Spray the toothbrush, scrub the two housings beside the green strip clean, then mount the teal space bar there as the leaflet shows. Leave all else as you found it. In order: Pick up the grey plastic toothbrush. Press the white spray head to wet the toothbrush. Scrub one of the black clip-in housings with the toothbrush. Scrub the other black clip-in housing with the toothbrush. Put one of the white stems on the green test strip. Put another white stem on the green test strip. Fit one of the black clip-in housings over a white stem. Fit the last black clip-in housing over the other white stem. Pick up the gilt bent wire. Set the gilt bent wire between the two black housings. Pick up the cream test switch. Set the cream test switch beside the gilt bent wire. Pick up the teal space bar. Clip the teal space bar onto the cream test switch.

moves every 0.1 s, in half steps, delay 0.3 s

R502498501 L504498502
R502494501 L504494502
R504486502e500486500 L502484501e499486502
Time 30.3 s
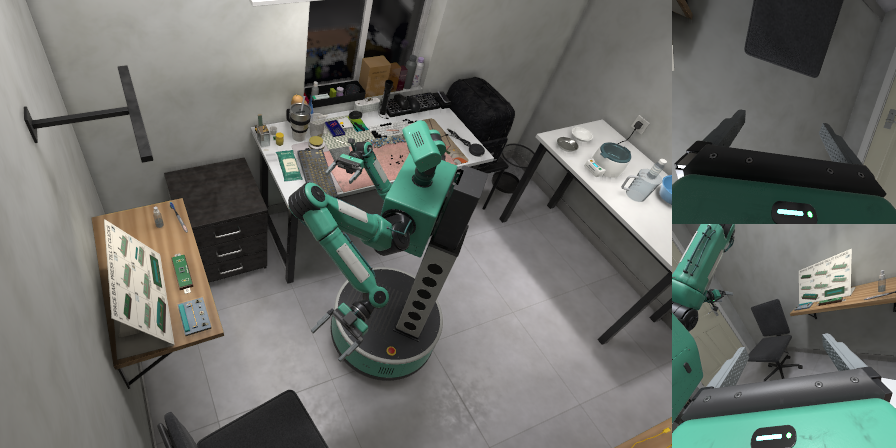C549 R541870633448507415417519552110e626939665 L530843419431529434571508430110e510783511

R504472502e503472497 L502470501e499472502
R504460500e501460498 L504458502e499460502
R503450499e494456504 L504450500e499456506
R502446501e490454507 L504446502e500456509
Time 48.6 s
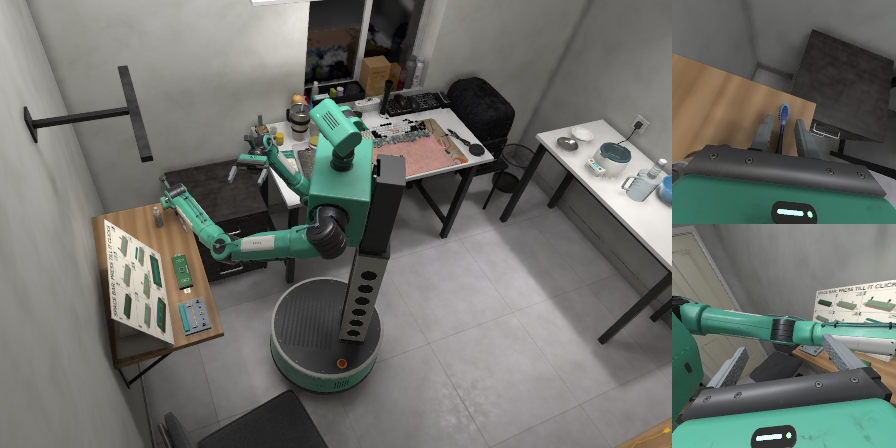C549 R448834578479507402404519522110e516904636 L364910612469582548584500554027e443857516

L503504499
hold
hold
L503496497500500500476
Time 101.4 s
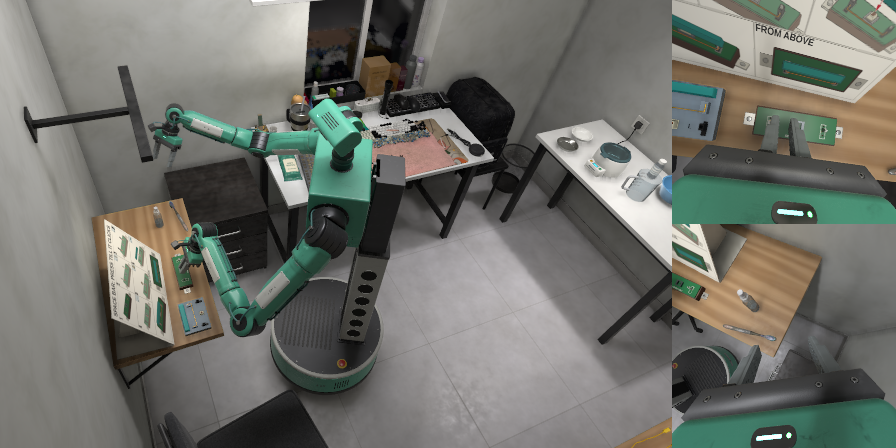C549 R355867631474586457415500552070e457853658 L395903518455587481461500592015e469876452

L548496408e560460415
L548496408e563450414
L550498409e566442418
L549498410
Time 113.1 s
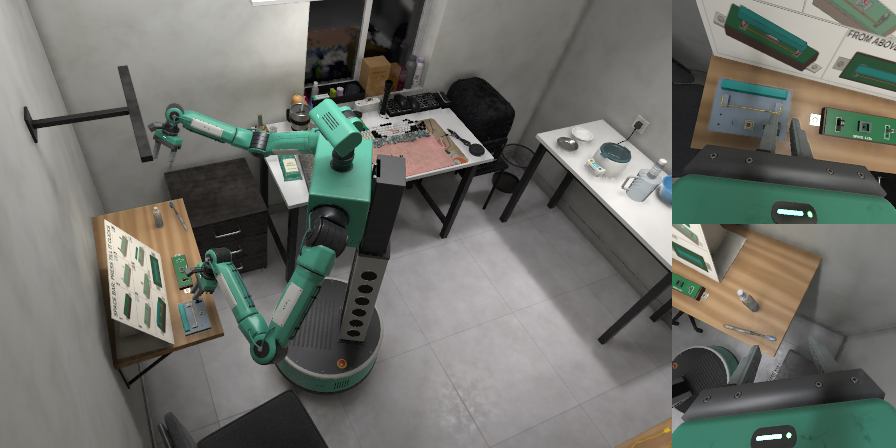C549 R355867631474586457415500552070e457853658 L410905493454587481461500592018e488870428

hold
L503500499
hold
hold
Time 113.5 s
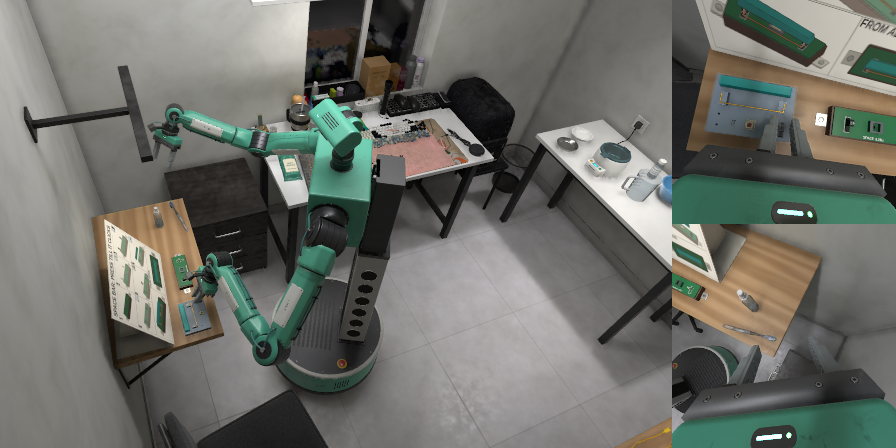C549 R355867631474586457415500552070e457853658 L411908492455587481461500592018e490871427

L502508501
L504518502
L504520502
L502514501
L502506501
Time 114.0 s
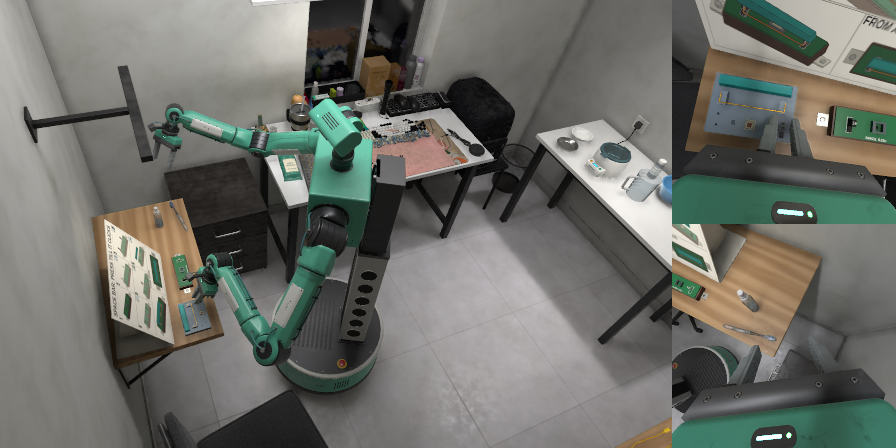C549 R355867631474586457415500552070e457853658 L411910492455587481461500592018e490871427

hold
hold
L500498500499500502482
hold
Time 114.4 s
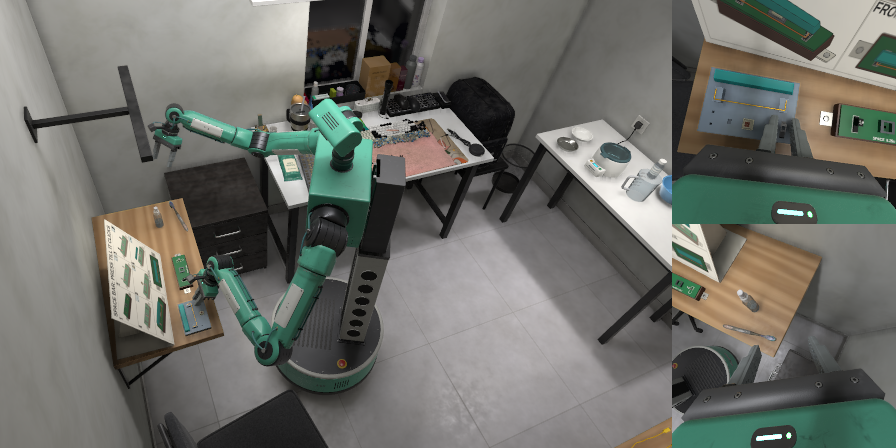C549 R355867631474586457415500552070e457853658 L411913493455587481461500592018e491872428

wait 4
L503496499
L503488499
L502472501
L499458506
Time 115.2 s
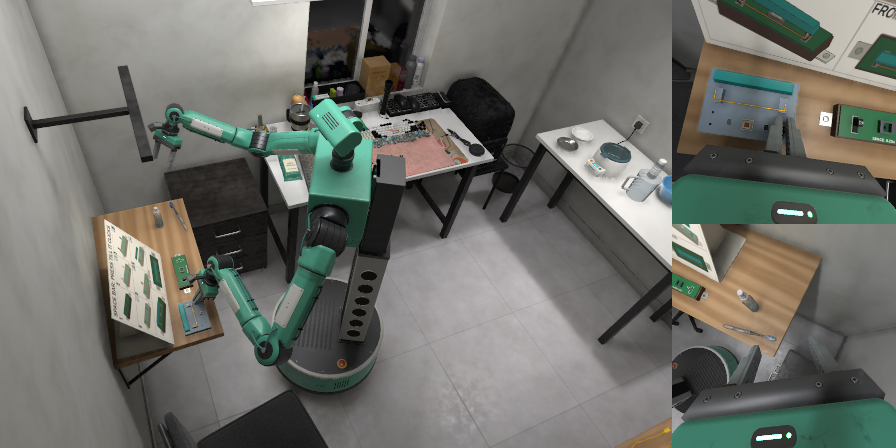C549 R355867631474586457415500552070e457853658 L411913492454587481461500592006e491872428

L486460527
L472470551e445512548
L459480576
L451486588
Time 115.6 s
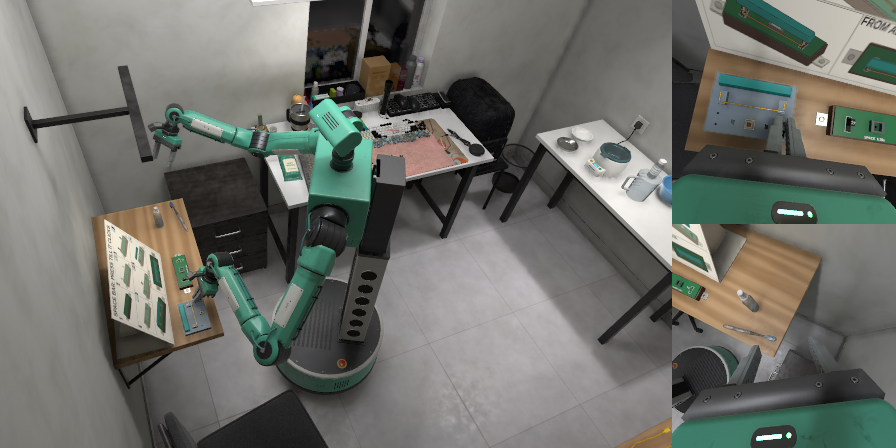C549 R355867631474586457415500552070e457853658 L411908493454587481461500592006e490871428

L450490591
L450490591500500500500
L450490591
L450490591e442496590
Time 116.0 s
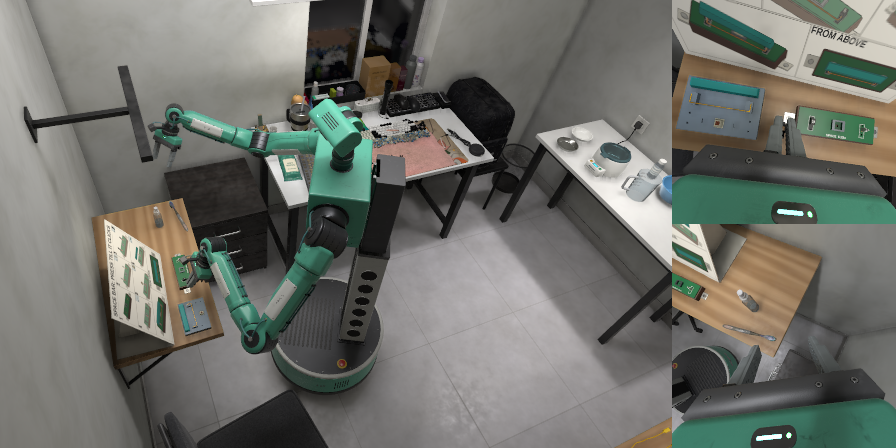C549 R355867631474587457415500552070e457853658 L402903507454587480461500592006e477875442

L452494586e449490584
L459500576502500501500e459492576
L477512547
L493520516
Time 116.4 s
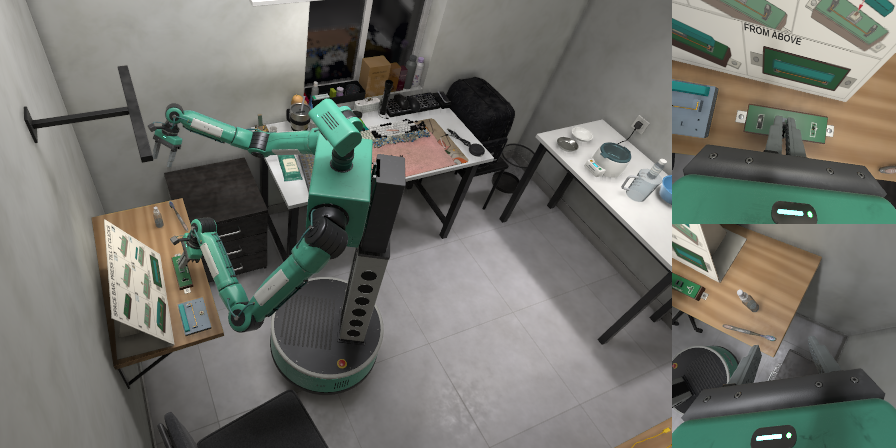C549 R355867631474586457415500552070e457853658 L390901527455587480460501592006e464877462

L500520500
L503514497
L503506499
hold
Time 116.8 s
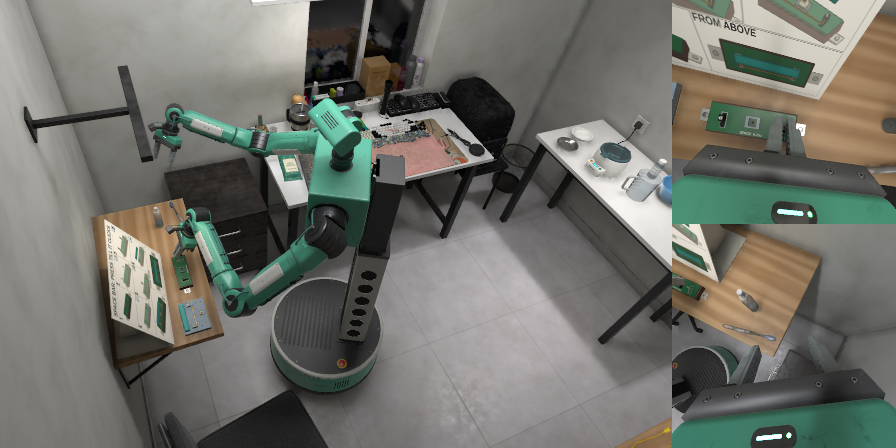C549 R355867631474586457415500552070e457853658 L384904539454587480460500592006e459876472

hold
hold
hold
hold
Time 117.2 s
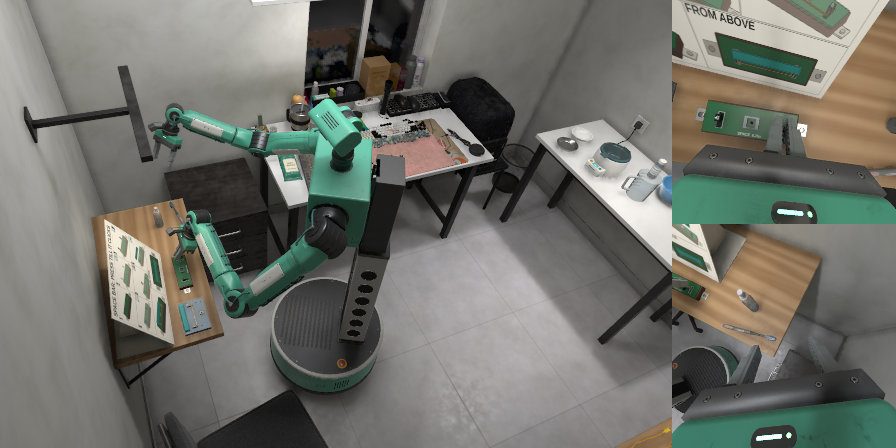C549 R355867631474586457415500552070e457853658 L384906538454587480460500592006e459877472

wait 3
L503506499
L503512499
L503512499500502500500
L501510498
L501506498
hold
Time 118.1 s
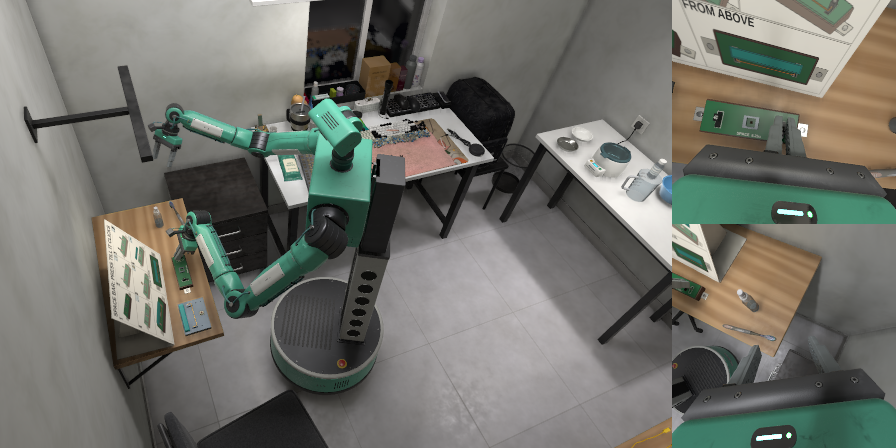C549 R355867631474586457415500552070e457853658 L384907538454587480460500592006e460878472

L503498499
hold
L503500499
L501506498
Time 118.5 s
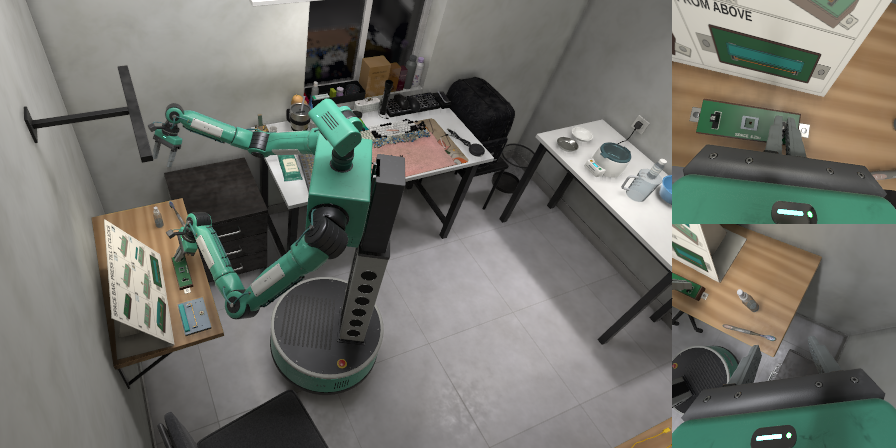C549 R355867631474586457415500552070e457853658 L384909538454587481461500592006e460878472

L501512498
L503508499
L503502499
hold
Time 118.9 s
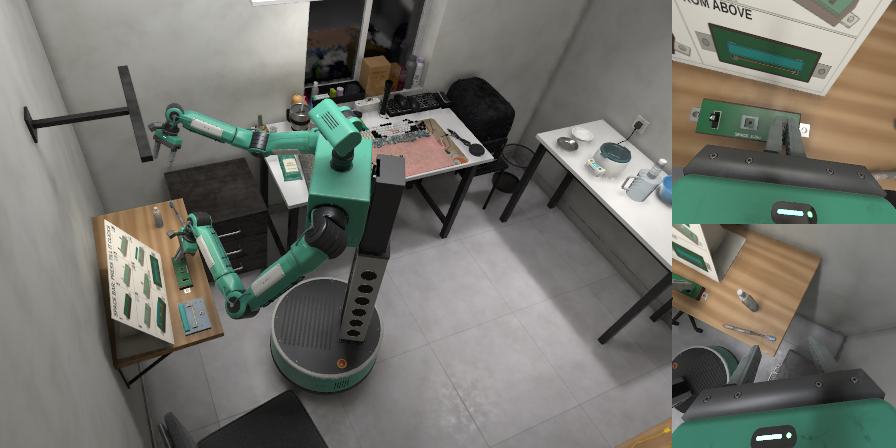C549 R355867631474586457415500552070e457853658 L384910538454587481461500592006e461878472

hold
L503508499
L503516499
hold
L503518499
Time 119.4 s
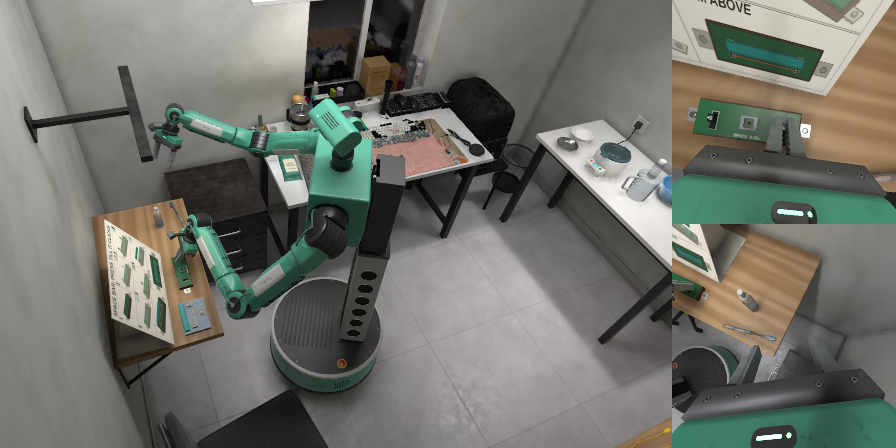C549 R355867631474586457415500552070e457853658 L384911538454587481461500592006e461879472

hold
hold
L503508499
L503498499
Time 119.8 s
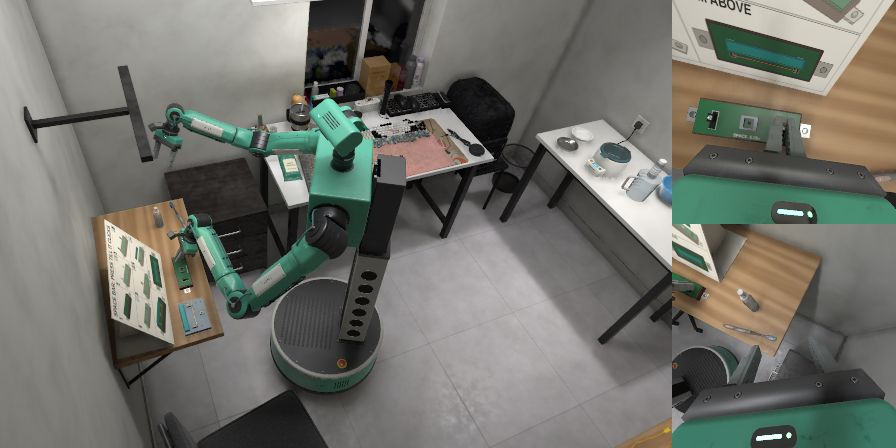C549 R355867631474586457415500552070e457853658 L384911538454586481461500592006e461879472

L503496499
hold
hold
hold
hold
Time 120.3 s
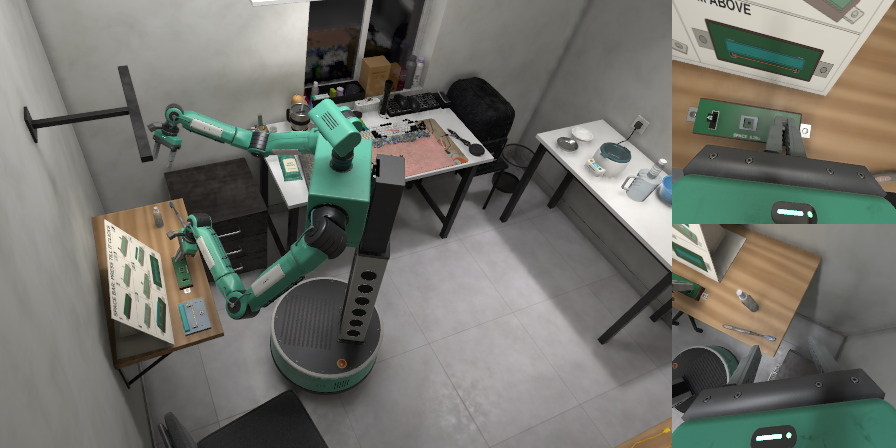C549 R355867631474586457415500552070e457853658 L384911538454587481461500592006e461879472

L503498499
L503500499500500500512
hold
hold
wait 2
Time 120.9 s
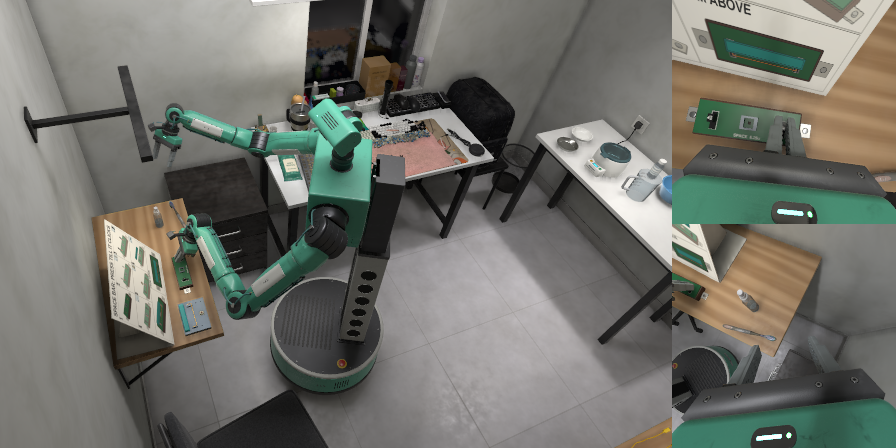C549 R355867631474586457415500552070e457853658 L384911538454587481461500592015e461879472

hold
L503488499
L503476499
L503464493499504497500
L507460485497508497500e485480484
L512470474493518490500
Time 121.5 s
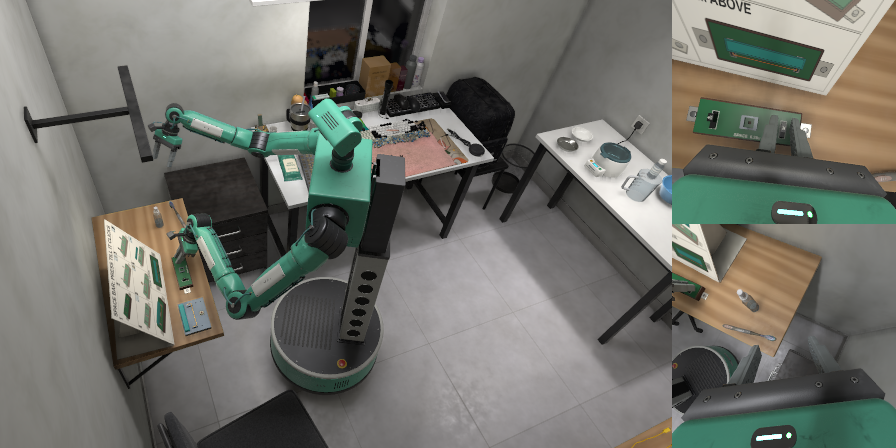C549 R355867631474586457415500552070e457853658 L384910538454587481461500592018e461879472

L516488464491526485500
L521496459491530485500
L521498459491530485500
L520498461491530485500
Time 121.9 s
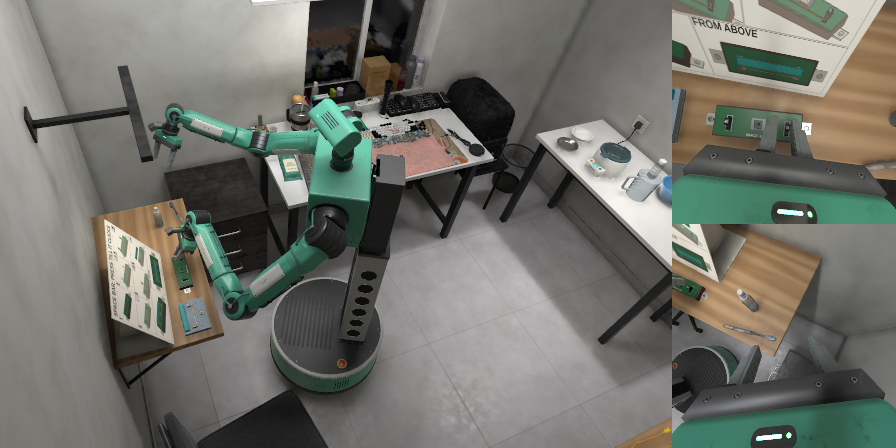C549 R355867631474586457415500552070e457853658 L386903535456588482468504595018e459875468

L520498461491530485500
L519498458492530483500
L521498459494532484500
L520498461495532487500
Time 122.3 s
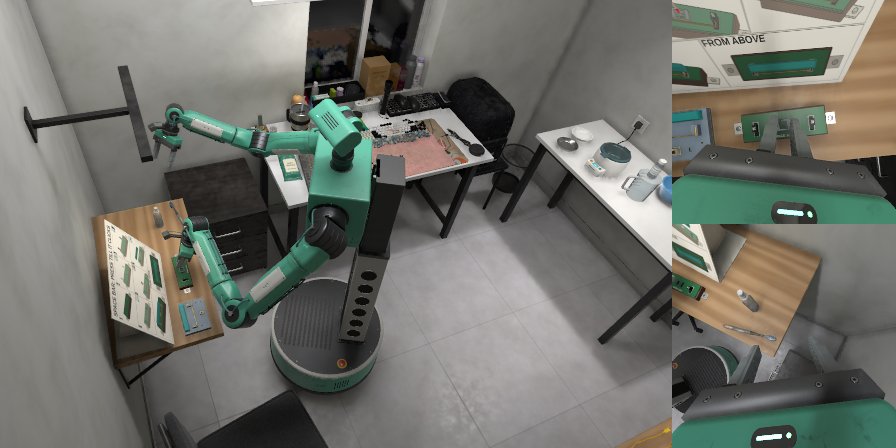C549 R355867631474586457415500552070e457853658 L390903527463592485491513599018e460872458

L520498461495532487497
L521496459495532487500
L521498459495532487500
L521498459496532485500
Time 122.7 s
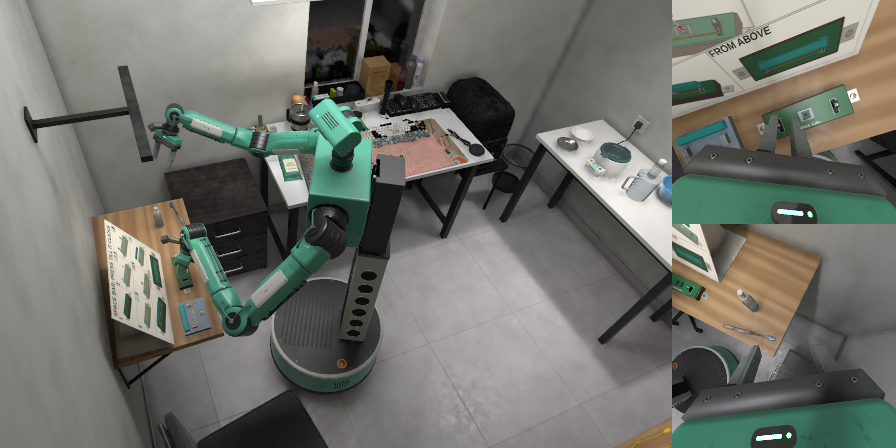C549 R355867631474586457415500552070e457853658 L394903518470595488516517597018e463868449

L520498461498532486500e508472462
L520498461497532488500
L520498461497532488500
L520496461499532488500
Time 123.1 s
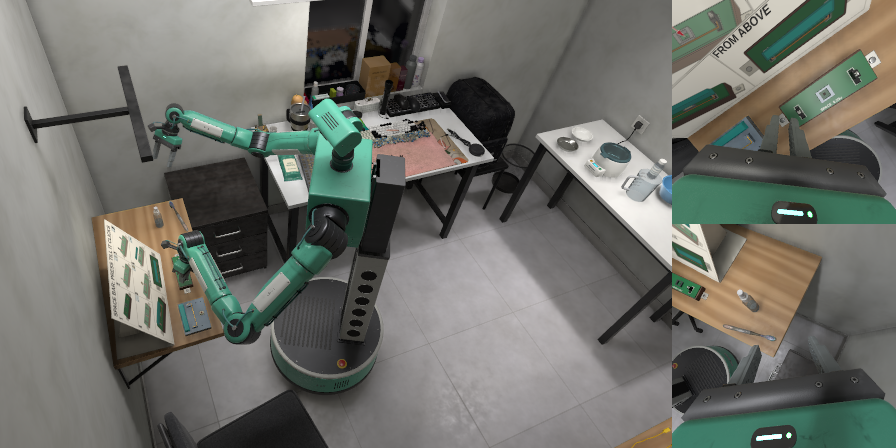C549 R355867631474586457415500552070e457853658 L398903509478597491541518589015e465863440

L518496460501534487500
L519496458501534487500
L521496459500532489500
L522496462500532489500
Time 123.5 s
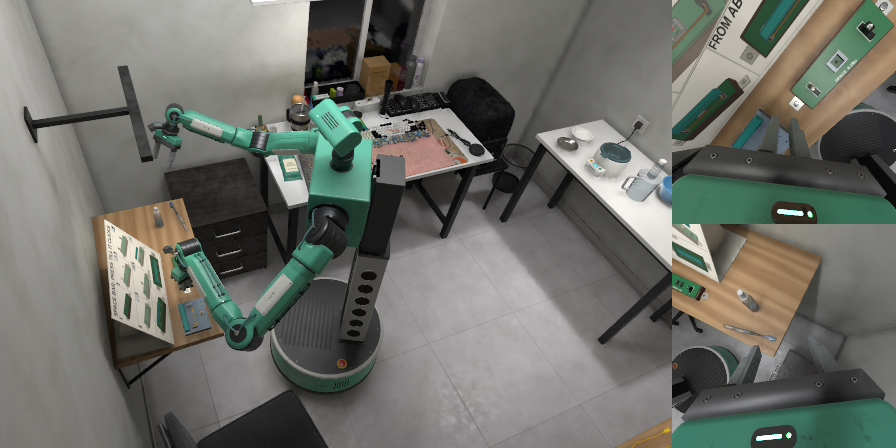C549 R355867631474586457415500552070e457853658 L402903500486599494563514576015e469858431

L519498463502534490500
L518500464502534490500
L517504466502530490500
L512516479502518495500
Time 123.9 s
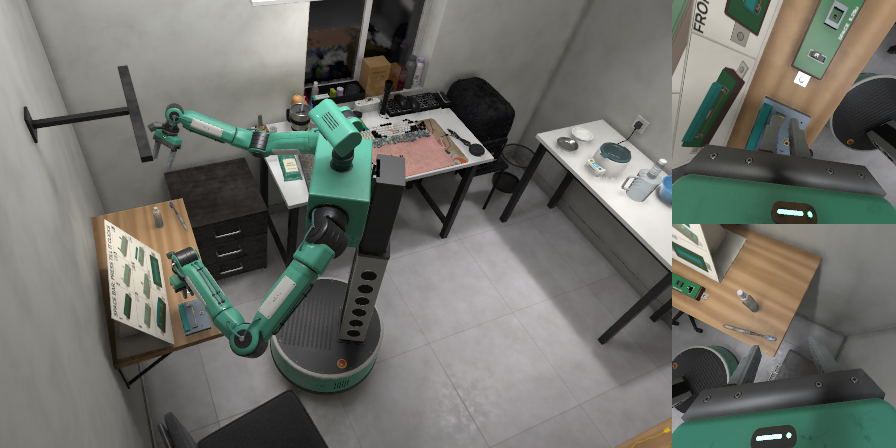C549 R355867631474586457415500552070e457853658 L406903492493600497581507558015e473853424

L507524490501506498500
L503524497
L502516501
hold
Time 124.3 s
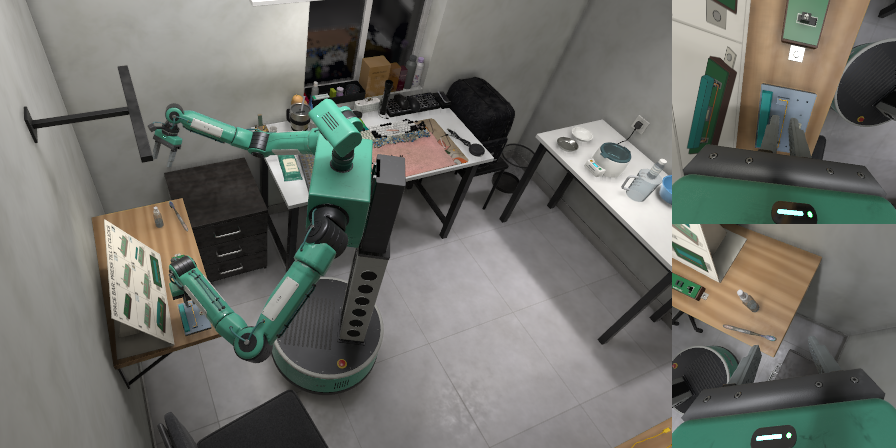C549 R355867631474587457415500552070e457853658 L409904485499600500592500540015e477850420

L502500501
hold
hold
hold
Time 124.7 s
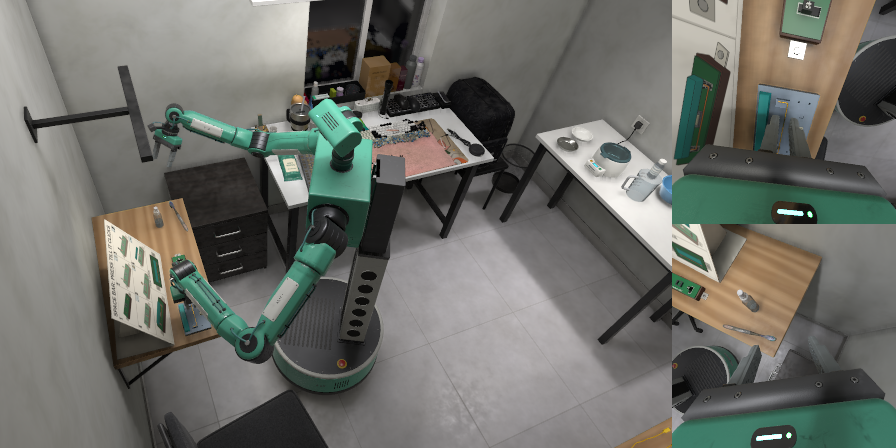C549 R355867631474587457415500552070e457853658 L409909484500600500592500539015e477851420

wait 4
L503508503
L505516504
L505520502
L504516500
L502510501
L502502501
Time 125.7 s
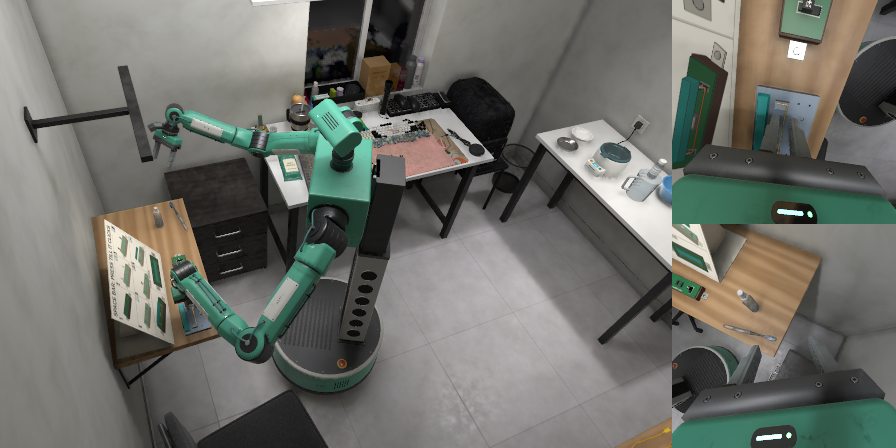C549 R355867631474587457415500552070e457853658 L409910485500600500592500539015e478852420

hold
L502496501500500500485
hold
hold
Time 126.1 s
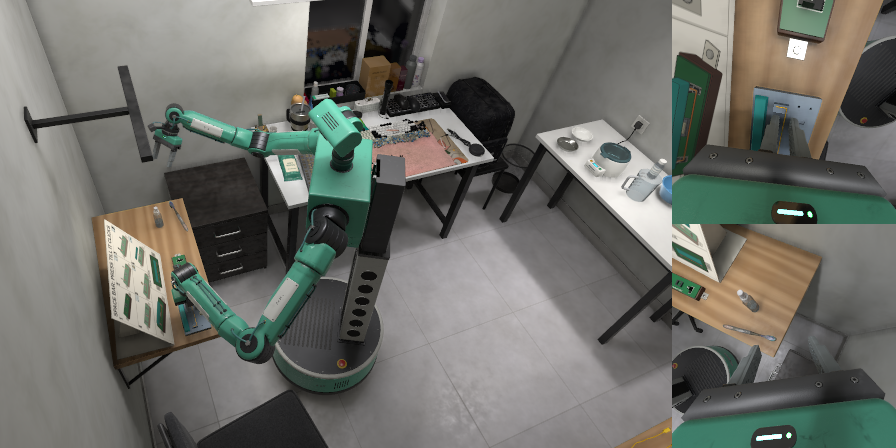C549 R355867631474587457415500552070e457853658 L410913485500600500592500539015e478853421

hold
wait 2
L502496501
L502488501
L502472501
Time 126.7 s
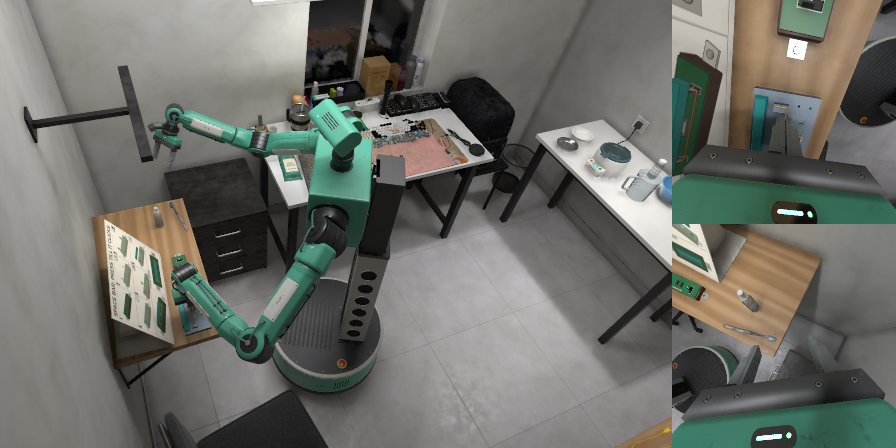C549 R355867631474587457415500552070e457853658 L410913485500600500592500539000e478853421

L500460504
L493462530
L486470560
L477484584
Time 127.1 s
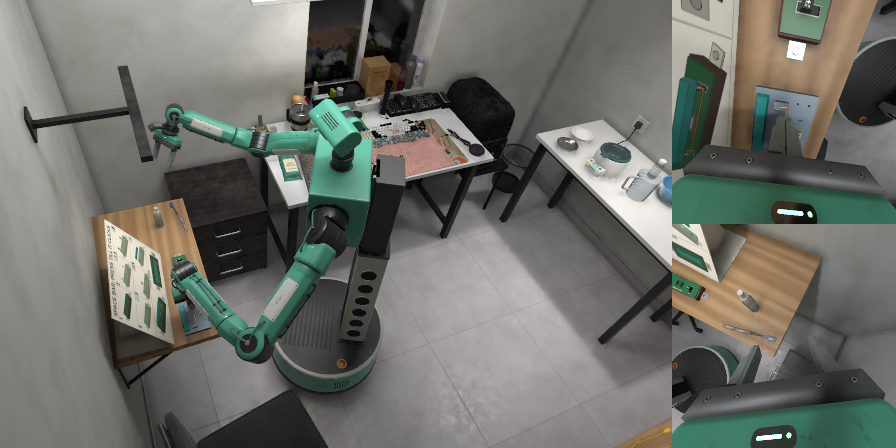C549 R355867631474587457415500552070e457853658 L410909485500600500592500539000e478852420

L473492598
L474496602
L472496601
L472496601
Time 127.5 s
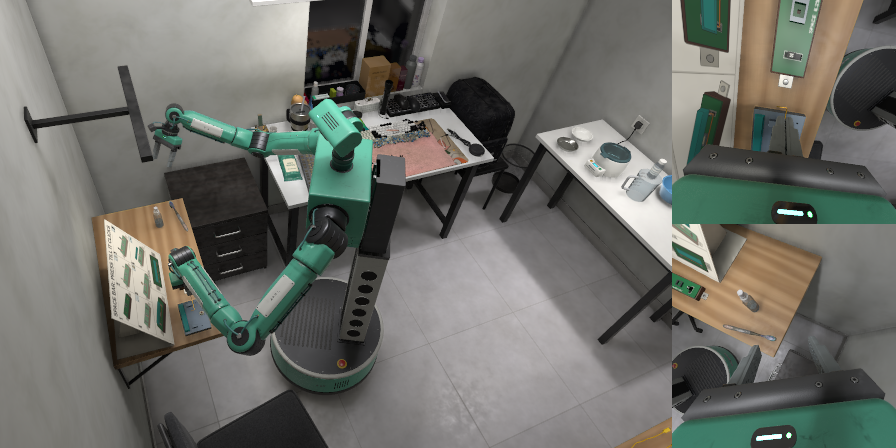C549 R355867631474587457415500552070e457853658 L405904499500600500592500539000e470854427

L473498600e445506587
L474500596
L478504587
L487514553
